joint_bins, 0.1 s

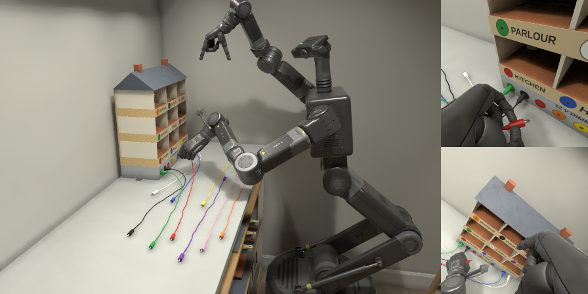R joints 137 -17 -47 34 53 -114 43, 497 83 497, 0 0 -100, 100 0 0, 72, tips 15 -12 123, 15 106 124, 6 44 74, -10 40 66, -21 39 60. L joints 65 25 -52 99 19 -99 111, 623 131 68, 39 -34 -86, -58 -81 6, 0, tips 18 -36 106, 19 -56 109, 7 -45 62, -10 -43 56, -22 -42 51. Torso joints 199. Base. Camera 156 1629 602, 19 -94 -30, -98 -20 -1

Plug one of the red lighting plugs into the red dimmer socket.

128 128 128 128 128 128 128 191 128 128 128 128 128 128 128 128 128 128 128 128 128 128 128 130 118 127 116 121 116 142 1 128 131 130 128 126 130 128 128 128 128 127 127 128 128 128 128 128 128 128
